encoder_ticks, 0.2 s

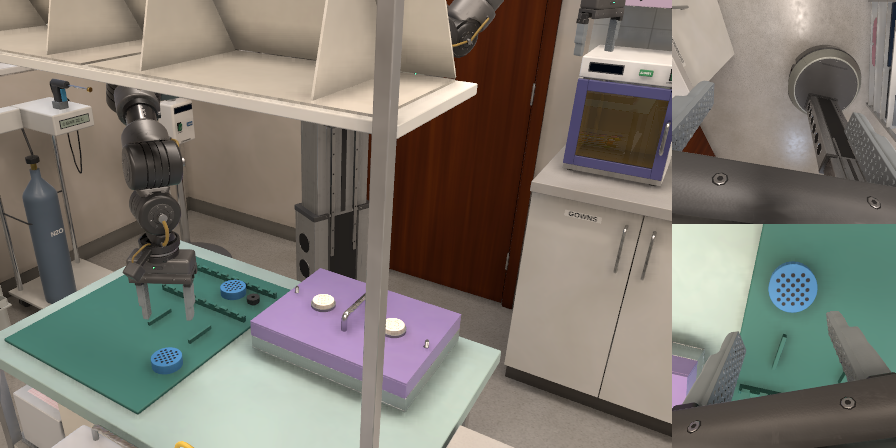R joints 84 82 -107 79 -67 4 -57, 361 -683 124, 0 0 -100, -58 -81 0, 69. L joints -12 140 26 114 -72 46 139, 399 411 511, 0 0 -100, 0 -100 0, 110. Torso joints 929. Base. Camera 1314 -957 760, -75 50 -43, 55 83 1
3008,2985,829,2943,1281,2091,1399,69,1916,3638,2348,3347,1230,2576,3634,110,929,0,0,2048

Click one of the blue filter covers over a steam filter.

2967,2967,814,2892,1334,2112,1374,69,1916,3638,2348,3347,1230,2576,3633,110,929,0,0,2048
